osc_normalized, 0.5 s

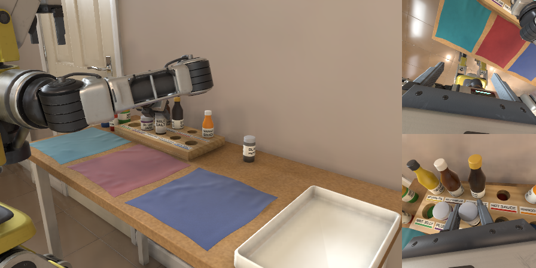R 559 -72 97, 76 11 -64, 14 -99 0, 37. L 260 103 375, 0 0 -100, 0 -100 0, 110. Base. Camera -367 -769 426, 82 47 -33, 50 -87 0

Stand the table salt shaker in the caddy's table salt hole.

[0.000, 0.000, -0.114, 0.000, 0.000, 0.000, 0.51, 0.000, 0.000, 0.000, 0.000, 0.000, 0.000, -1.00, 0.000, 0.000, 0.000]
